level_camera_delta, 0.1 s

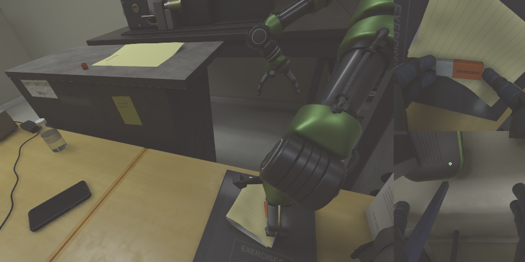R 286 404 745, 13 99 3, -90 10 43, 126, tips 0 -75 146, 12 74 147, -12 74 147. L 115 430 237, 0 100 0, 15 0 99, 58, tips 0 38 145, 12 -37 147, -12 -37 146. Camera 1219, -8 60 79, 99 13 0

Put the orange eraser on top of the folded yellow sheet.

L500500500500500500485t500494499i500506499m500506499
